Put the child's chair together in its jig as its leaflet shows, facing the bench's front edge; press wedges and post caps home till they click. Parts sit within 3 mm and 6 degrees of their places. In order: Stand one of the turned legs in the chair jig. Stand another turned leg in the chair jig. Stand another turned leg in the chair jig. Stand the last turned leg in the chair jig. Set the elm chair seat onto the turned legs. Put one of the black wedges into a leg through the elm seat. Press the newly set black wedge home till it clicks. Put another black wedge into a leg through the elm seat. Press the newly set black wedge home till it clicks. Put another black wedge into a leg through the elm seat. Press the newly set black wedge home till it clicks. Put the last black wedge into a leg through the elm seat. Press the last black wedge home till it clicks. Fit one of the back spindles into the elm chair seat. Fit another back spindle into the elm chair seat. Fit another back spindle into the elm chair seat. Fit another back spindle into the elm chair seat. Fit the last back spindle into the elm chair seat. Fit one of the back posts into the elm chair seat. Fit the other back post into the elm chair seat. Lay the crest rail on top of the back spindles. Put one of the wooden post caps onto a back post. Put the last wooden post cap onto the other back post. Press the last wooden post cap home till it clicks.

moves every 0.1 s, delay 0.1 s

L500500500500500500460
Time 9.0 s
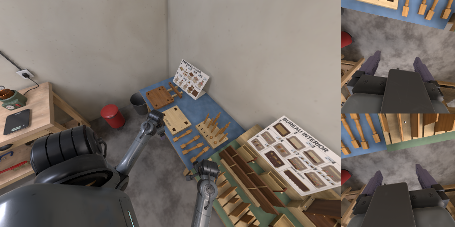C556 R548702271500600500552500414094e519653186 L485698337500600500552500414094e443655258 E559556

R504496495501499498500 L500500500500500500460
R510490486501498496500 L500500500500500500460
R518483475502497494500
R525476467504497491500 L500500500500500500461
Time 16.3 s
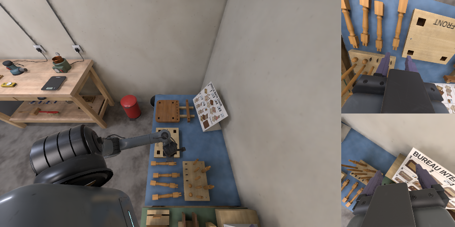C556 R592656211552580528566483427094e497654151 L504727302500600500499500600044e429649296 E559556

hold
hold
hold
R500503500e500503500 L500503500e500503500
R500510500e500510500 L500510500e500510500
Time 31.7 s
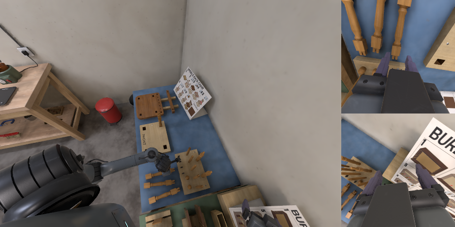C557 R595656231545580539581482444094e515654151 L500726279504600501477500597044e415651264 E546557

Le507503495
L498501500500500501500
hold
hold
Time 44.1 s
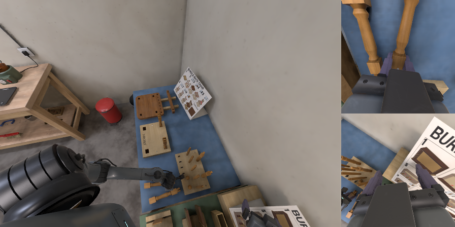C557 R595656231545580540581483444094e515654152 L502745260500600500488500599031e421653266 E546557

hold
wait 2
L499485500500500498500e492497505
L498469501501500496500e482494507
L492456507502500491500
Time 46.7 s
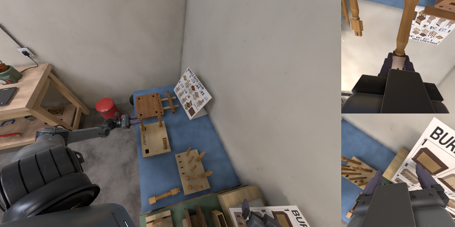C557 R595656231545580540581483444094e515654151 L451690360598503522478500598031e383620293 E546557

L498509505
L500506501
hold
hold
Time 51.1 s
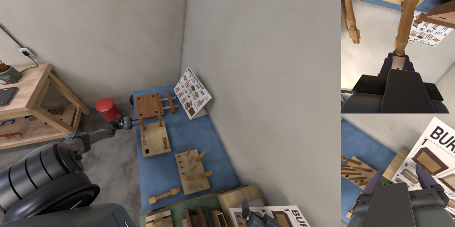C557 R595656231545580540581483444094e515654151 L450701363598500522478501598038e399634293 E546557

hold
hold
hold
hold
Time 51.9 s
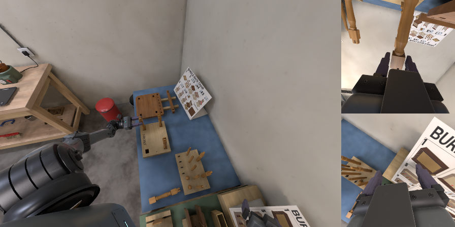C557 R595656231545580540581483444094e515654151 L450701363598500522478501598044e399634293 E546557

L480495475499499506500
L495494460498500510500e452463491
L512496449497500512500e458449508
L523498445496499513500e471445521
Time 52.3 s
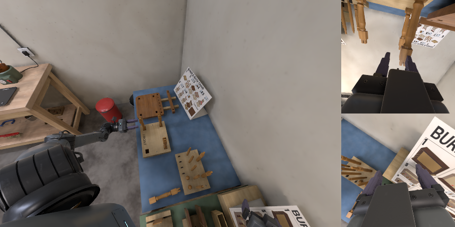C557 R595656231545580540581483444094e515654152 L444699353597509523477500597044e385624289 E546557

L527499443495499514500
L527500442495499515500
L527501442495499516500
L528501442495500516500
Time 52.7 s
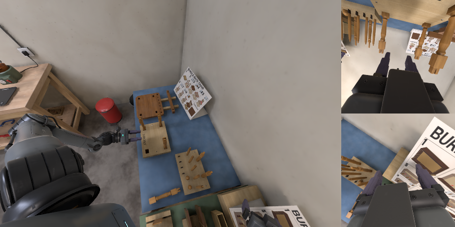C557 R595656231545580540581483444094e515654152 L455699328592531524475501597044e376602299 E546557

L530503444495500516500
L530507445495499518500
L532511446494499519500
L533514447493499520500
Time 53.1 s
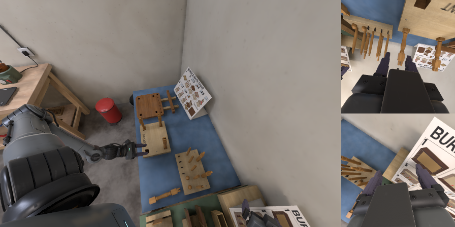C557 R595656231545580540581483444094e515654151 L467700303580555522473502596044e376597302 E546557

L534518450493499521500
L534521452493499522500
L534524454493499523500
L534525455493499524500
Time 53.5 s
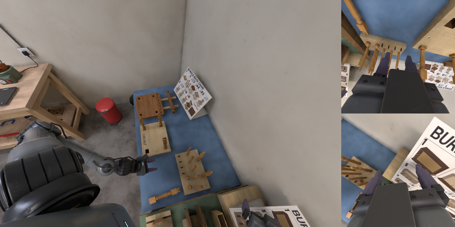C557 R595656231545580540581483444094e515654151 L482708281559579516470503595044e379614292 E546557

L534525456493499524500
L534525456493499524500e554557455
L533523458493499523500e559549448
L531521459494498522500e561538448
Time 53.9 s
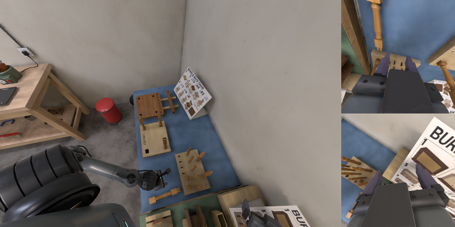C557 R595656231545580540581482444094e515654151 L498719261527596508468501595044e398641276 E546557

L523516468495499517500e550525460
L515510478496499511500e534513475
L506505492498499506500
hold
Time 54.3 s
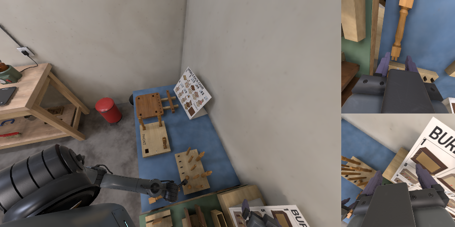C557 R595656231545580540581482444094e515654151 L509727247501600500466500594044e421653258 E546557

L499500499
hold
hold
hold
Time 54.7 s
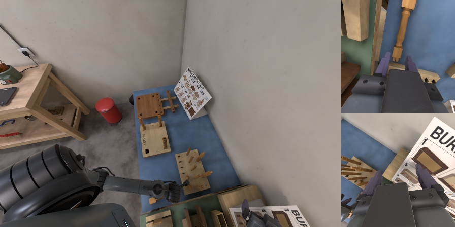C557 R595656231545580540581483444094e515654151 L509727246500600500466500594044e421653257 E546557

hold
L503511501500501500500
L506523502500502500500
L507531502
L505534501500501500500
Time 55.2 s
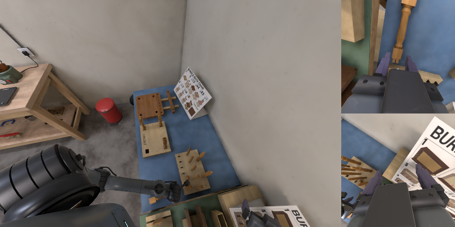C557 R595656231545580540581483444094e515654151 L510732247500600500467500594044e423654258 E546557

L502529500
L501519500500501499500
L500509500
L499503501
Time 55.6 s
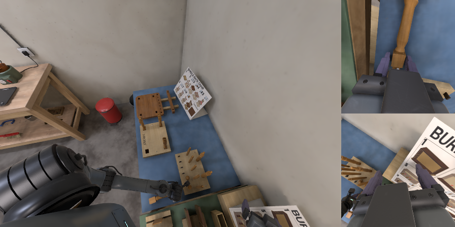C557 R595656231545580540581482444094e515654151 L511744247500600500469500595044e429655259 E546557

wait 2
L500500500500500500460
L500500500500500500460
L500500500500500500460
hold
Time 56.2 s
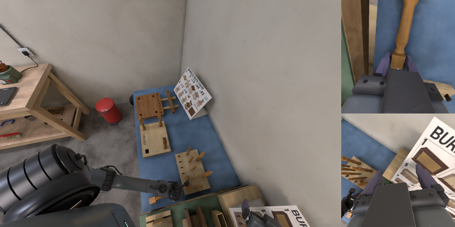C557 R595656231545580540581483444094e515654151 L511745247500600500469500595044e429655259 E546557

L500499500500500500460
hold
L500500500
hold
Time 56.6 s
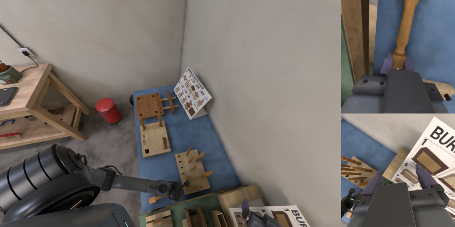C557 R595656231545580540581483444094e515654151 L511745247500600500469500595031e429655259 E546557

hold
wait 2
L499485500501500499500
L497469500501500496500
L491456506503500491500
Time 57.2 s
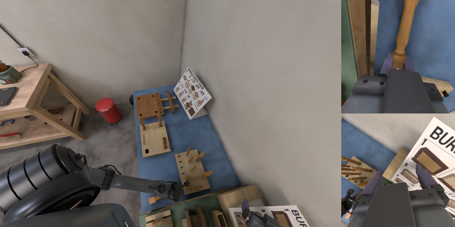C557 R595656231545580540581483444094e515654151 L511740247502600501469500595031e427655260 E546557

L485450513504501486500
L477454521505501480500e449471554
L472462528507501475500e448460560
L467465533508501472500e446451550
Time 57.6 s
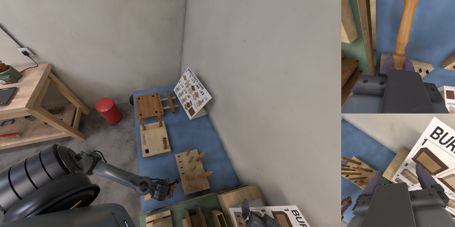C557 R595656231545580540581483444094e515654152 L504721254527596507470501595031e409647276 E546557

L465466538509501470500e447445537
L464467542510501469500
L465467545510501469500
L466469549509502469500
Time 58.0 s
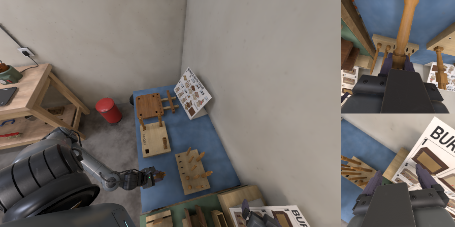C557 R595656231545580540581483444094e515654152 L488706270566573517472502596031e387624294 E546557

L466473551509502469500
L467478554509501471500
L468481555508501472500
L471484554508501474500
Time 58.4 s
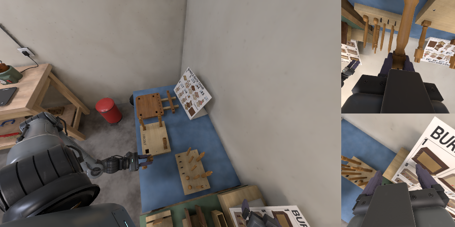C557 R595656231545580540581483444094e515654152 L474695293591535523475502597031e380607301 E546557

L473487550508501477500
L478494538506501482500
L485500526504500487500
L492505514502500493500
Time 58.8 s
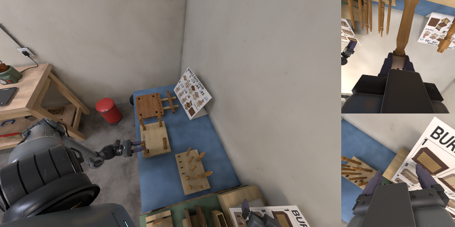C557 R595656231545580540581483444094e515654151 L463690311597504522478500598031e380612297 E546557

L497508505
L500506501
hold
L500501501
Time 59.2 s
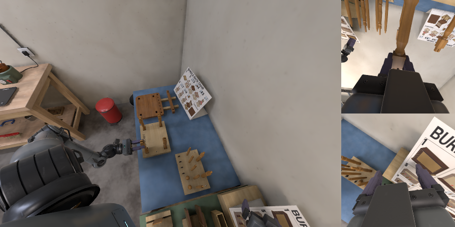C557 R595656231545580540581483444094e515654151 L462693314598500522478500598031e382618293 E546557

hold
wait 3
L499500500
L499502500
L499504500
